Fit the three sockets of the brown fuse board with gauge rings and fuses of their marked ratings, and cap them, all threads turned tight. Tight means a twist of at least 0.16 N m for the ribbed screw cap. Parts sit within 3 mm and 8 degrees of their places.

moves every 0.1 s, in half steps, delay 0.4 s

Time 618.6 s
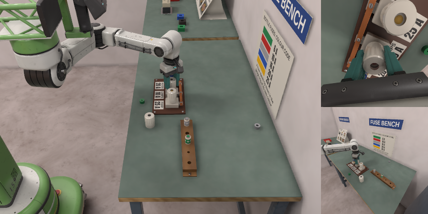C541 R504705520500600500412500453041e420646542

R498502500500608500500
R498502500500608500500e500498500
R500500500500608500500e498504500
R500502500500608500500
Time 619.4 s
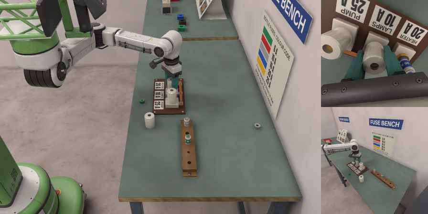C541 R504705520500600500457500590041e420647541

R500500500500496500500
R500498500500454500500e500512498
R500498500500412500500
R500500500500392500500
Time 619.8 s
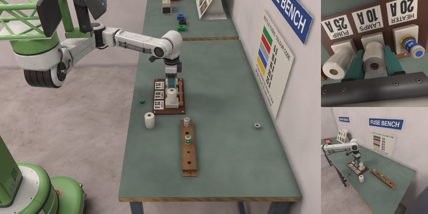C541 R504705520500600500510500600044e420647541

R500500500500388500500e500520496
R500498500500388500500
R500498498500388500500
R500500498502388500500e503522494
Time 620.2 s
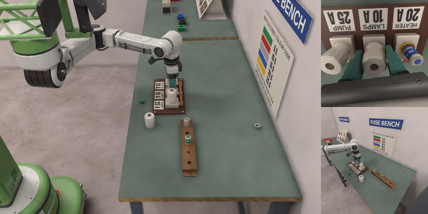C541 R504705520500600500478500598048e420649541

R500500500502388500500
R500500500500388500500
R500498500500388500500e500492502
R500500500500388500500
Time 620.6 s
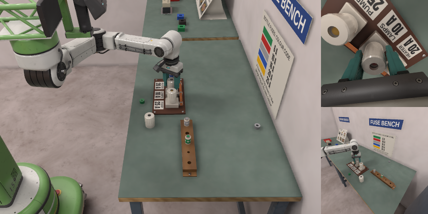C541 R504705520500600500413500549048e420652540

R500500500500388500500
R500500500500388500500
R500498500500388498500e498488504
R498500500500388500500
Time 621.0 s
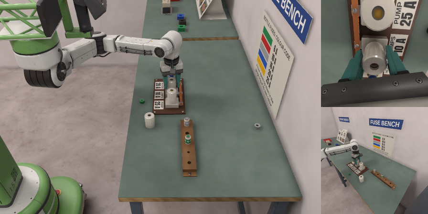C541 R504705520500600500405500468048e421655540

R498500500500388500500
R500500498500388500500
R500498500500388500500e502488502
R500500500500388500500
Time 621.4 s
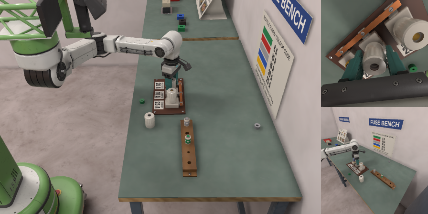C541 R504705520500600500460500408048e421655540

R500498500502388500500
R500500498500388500500e500510498
R500500500500388500500e498488504
R500500502500388500500
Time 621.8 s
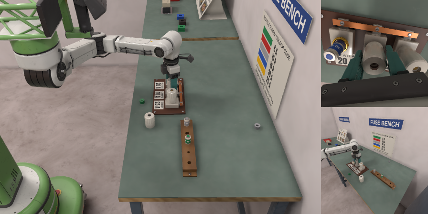C541 R504705520500600500541500409048e420655540

R500498500500394500484
R500500498500426500500
R500498500500464500500
R500500500500486500500
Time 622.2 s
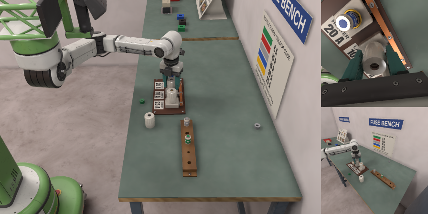C541 R504705520500600500595500470048e420655540

R498500500
hold
hold
hold
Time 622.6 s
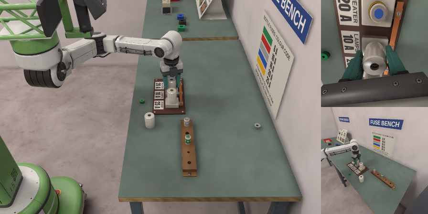C541 R504705520500600500597500524043e420656539

R498500500500502500490
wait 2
R498500500500546500500
R498500500500592500500
R498500500500612500500
R498500500500614500500
R498500500500614500500
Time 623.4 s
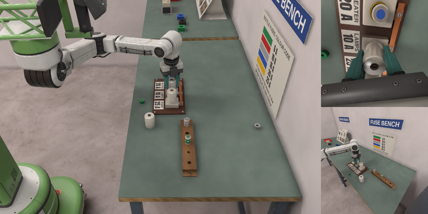C541 R504705520500600500597500526040e420656539

R498500500500614500500
R498500500500614500500e500488502
R498500500500614500500
R498500500500614500500
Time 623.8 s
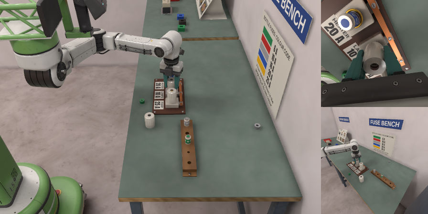C541 R504705520500600500589500454040e420652541

R498500500500614500500
R498500500500614500500e500502500
R498500500500614500500
R498500500500612500500
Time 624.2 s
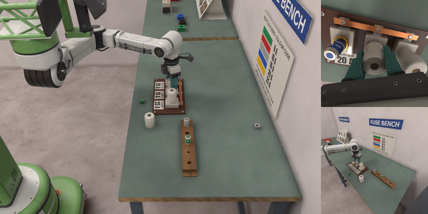C541 R504705520500600500525500403040e420648541

R498500500500612500500e498504500
R498500500500614500500
R498500500500614500500e502496500
R498500500500612500500e498504500
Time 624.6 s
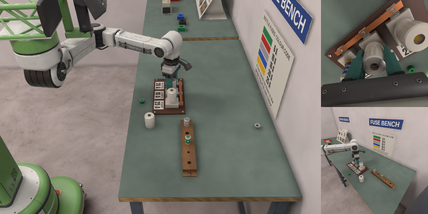C541 R504705520500600500445500416040e421647541

R498500500500612500500
R498500500500612500500e500500500
R498500500500612500500e498506500
R500500500500612500500
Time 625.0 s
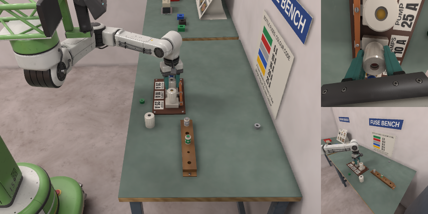C541 R504705520500600500401500485040e421646541

R500500500500612500500e498504500
R500500500500612500500
R500500500500606500510e502496500
R500500500500574500508
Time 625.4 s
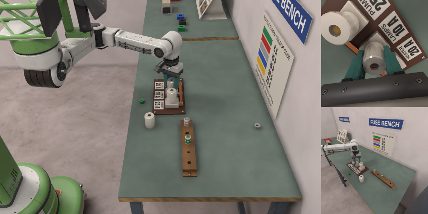C541 R504705520500600500422500563040e420647541

R500500500500538500500
hold
R500500500500496500500
R500500500500454500500
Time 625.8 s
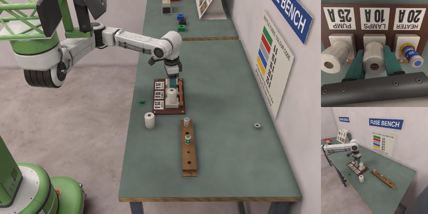C541 R504706520500600500493500600040e420646542

R498498500500412500500
R498498500500392500500e498516498
R500500500500388500500
R500500500500388500500
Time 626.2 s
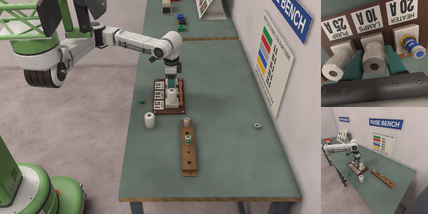C541 R504706520500600500508500600048e420646542

R500500498500388500500e500522496
R500498500500388500500
R500500500500388500500
R500498500500388500500e501522494
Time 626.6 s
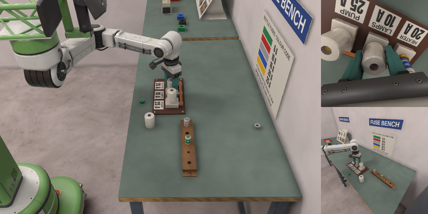C541 R504706520500600500439500579048e420649541

R500500500500388500500
R500500498500388500500
R500500500500388500500e500496502
R500500500500388500500
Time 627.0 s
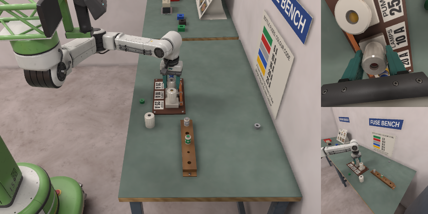C541 R504706520500600500400500508048e420652540

R498498502500388500500
R500498500500388500500e500506498
R500500500500388500500e500484504
R500500498500388500500
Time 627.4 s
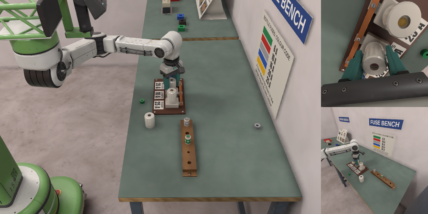C541 R504706520500600500427500431048e421655540

R498500500500388500500
R500500500500388500500
R500498500502388500500e500490502
R500500498502388500500
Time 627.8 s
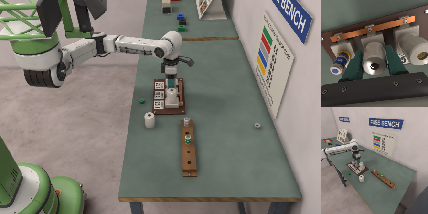C541 R504706520500600500502500400048e420655540

R500498500500388500500
R500500500500388500500e500510498
R500500500500396500484e500486504
R500500500500428500500
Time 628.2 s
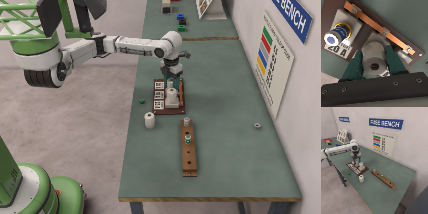C541 R504706520500600500576500435048e420655540

R500498500500462500500
R498498500500486500500
hold
hold
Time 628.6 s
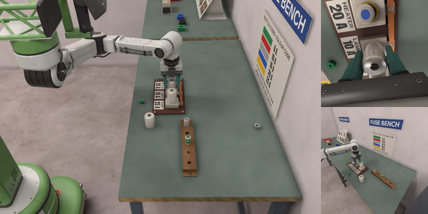C541 R504706520500600500599500510048e421655540

R498498500500500500500
hold
hold
R498500500500546500500
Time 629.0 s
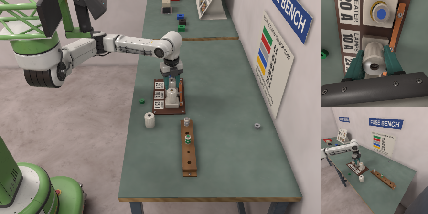C541 R504706520500600500596500527040e420655540

R498500500500594500500
R498500500500612500500
R498500500500614500500
R498500500500614500500
R498500500500614500500
R498500500500614500500
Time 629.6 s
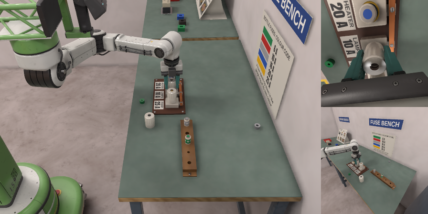C541 R504706520500600500600500495040e420653540

R498500500500614500500
R498500500500614500500e502496500
R498500500500614500500e498504500
R498500500500614500500
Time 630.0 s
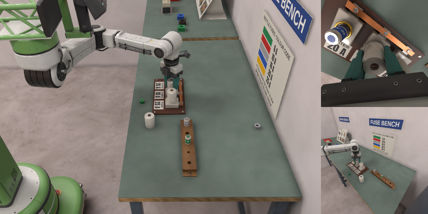C541 R504706520500600500563500422040e420648541

R498500500500612500500e498504500
R498500500500612500500
R498500500500612500500e502496500
R498500500500614500500e502508498
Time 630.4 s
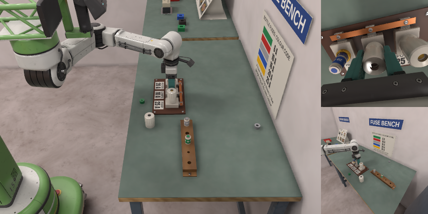C541 R504706520500600500484500401040e420647541

R498500500500614500500
R498500500500612500500e500500500
R498500500500612500500e500502500
R498500500500612500500
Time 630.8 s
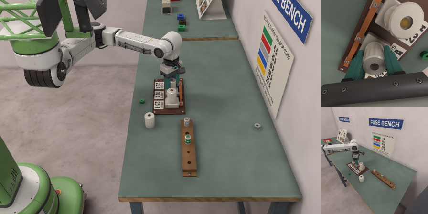C541 R504706520500600500416500445040e420646542

R498500500500612500500e500500500
R498500500500612500500e502508498
R498500500500612500500
R498500500500612500500e500500500
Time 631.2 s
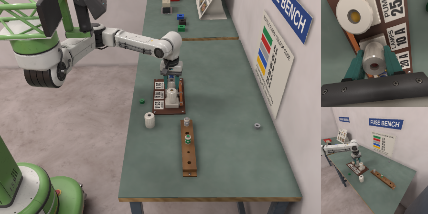C541 R504706520500600500403500526040e420647541

R498500500500606500510
R498500500500574500508e500500500
R498498500500538500500
R500498500500514500500
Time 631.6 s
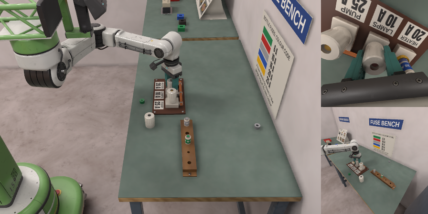C541 R504706520500600500454500589040e420647541

R500498500500498500500
R500500500500458500500
R500500500500416500500
R500500500500398500500e502520496
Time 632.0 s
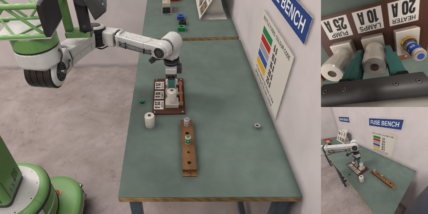C541 R504706520500600500508500600050e420647542

R500500500500396500500
R500500498500396500500
R500498500500396500500
R500500500500396500500e500520496
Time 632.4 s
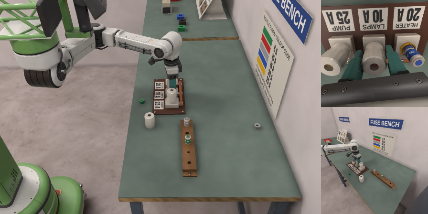C541 R504706520500600500479500598048e420647541

R498500500500396500500
R500500498500396500500
R500498500500396500500e501522494
R500500500500396500500
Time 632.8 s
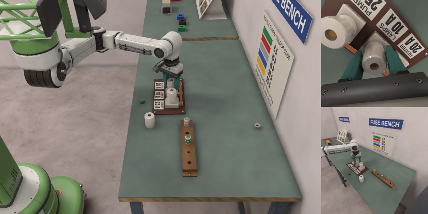C541 R504706520500600500416500555048e420651541

R500500500500396500500e498494502
R500500500500396500500
R498498500500396500500
R500500500500396500500
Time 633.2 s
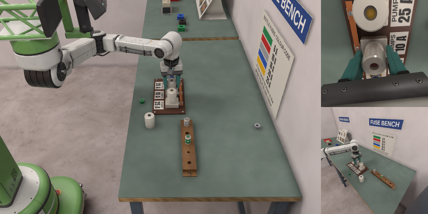C541 R504706520500600500402500480048e420655540

R500498500500396500500e502496500
R500500500500396500500e502484504
R500498500500396500500
R500500500500396500500
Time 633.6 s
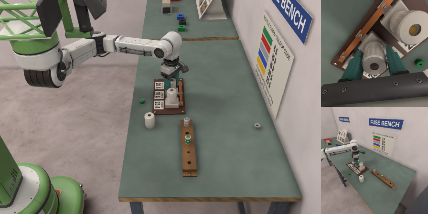C541 R504706520500600500444500417048e420656540

R500498500500400500484e500506498
R500500498500430500500
R498500500500464500500
hold
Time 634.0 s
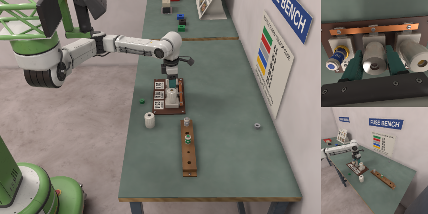C541 R504706520500600500518500402048e420655540

R500498500500496500500
hold
hold
R500498500500502500490
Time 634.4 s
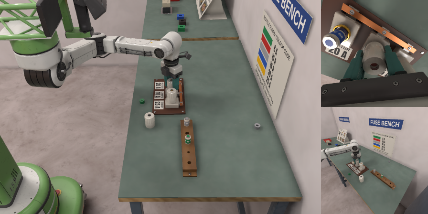C541 R504706520500600500565500424040e420657539

hold
hold
R500498500500546500500
R500498500500592500500
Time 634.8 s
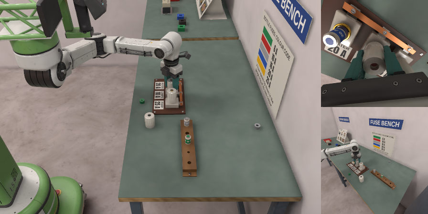C541 R504706520500600500567500426040e420657539

R500498500500610500500
R500498500500610500500
R500498500500612500500
R500498500500612500500
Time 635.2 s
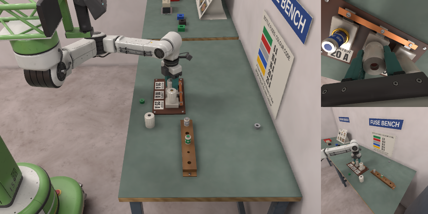C541 R504706520500600500547500412040e420656540

R500498500500612500500e502486502
R500498500500612500500
R500498500500612500500
R500498500500612500500
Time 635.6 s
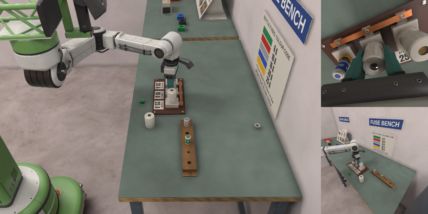C541 R504706520500600500467500406040e420651541

R500498500500612500500e500500500
R500498500500610500500
R498498498500610500500e498504500
R498498500500612500500e498506500
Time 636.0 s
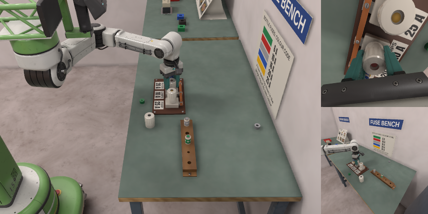C541 R504706520500600500408500461040e420647541

R498498500500612500500
R498498500500608500500e498492502
R498498500500584500500e496506500
R498498500500554500500
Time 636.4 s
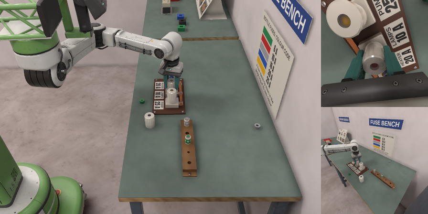C541 R504707520500600500409500541040e421647541

R498498500500528500500
hold
hold
R500498500500502500512
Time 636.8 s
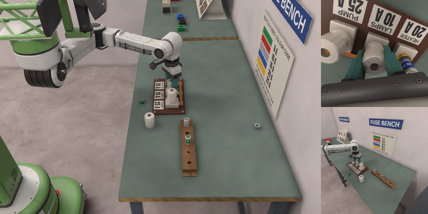C541 R504707520500600500455500590040e421647541

hold
hold
hold
hold
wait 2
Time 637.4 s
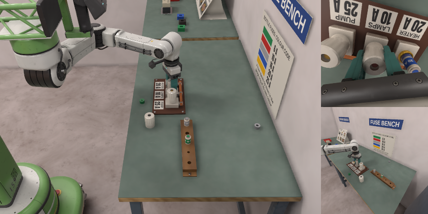C541 R504707520500600500462500593039e420647541

hold
R498496500
R498484500e500488500
R500468500e500472500
R500454500e502458500
R500454500e502458500
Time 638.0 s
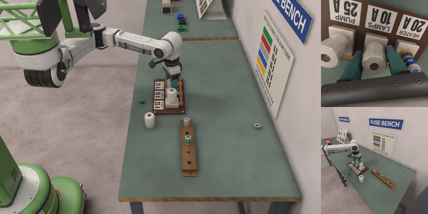C541 R504706520500600500463500593052e420647541

R500460498e500462500
R500460498e500462500
R498462500e500462500
R498462500e500462500
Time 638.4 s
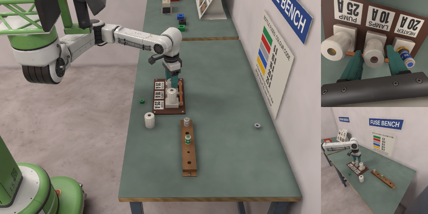C541 R504700520500600500463500593052e420641542

R500464500e500464500
R500466500e500464500
R500474500e500470498
hold
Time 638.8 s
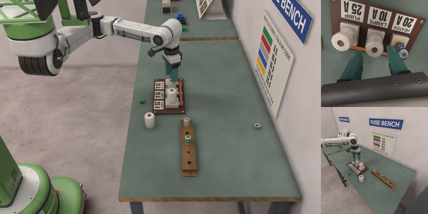C541 R504691520500600500463500593052e420633542

hold
hold
hold
hold
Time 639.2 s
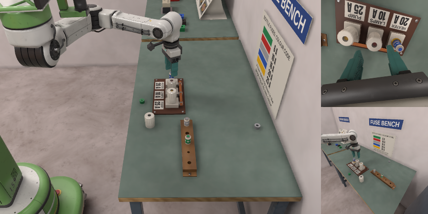C541 R504684520500600500463500593052e420625541

R491500483500486500505
R481504464500470500500
R471510443500454500500
R462512428500442500500
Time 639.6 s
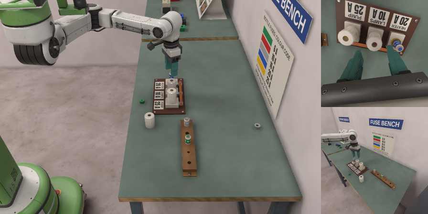C541 R504684520500600500463500593052e420625541

R457514418500436500500
R455516416500432500500e495540492
R455516414500430502500e501546488
R455516414498428502500
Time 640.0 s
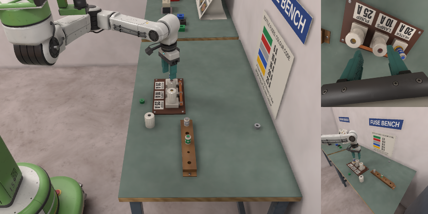C541 R500685513500600500445500583056e419627541

R455518414500428500500
R457522416500428500500e517518489
R461530422500432500500e517520487
R465536435500438500500e512540481
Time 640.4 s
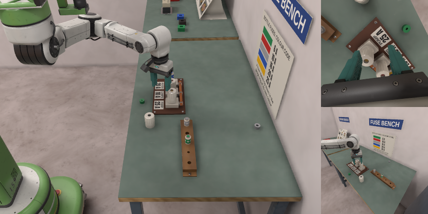C541 R491689495500600500412500547057e418635540

R478538456498454500500
R488534477498472500500
R495518494500486500500
hold
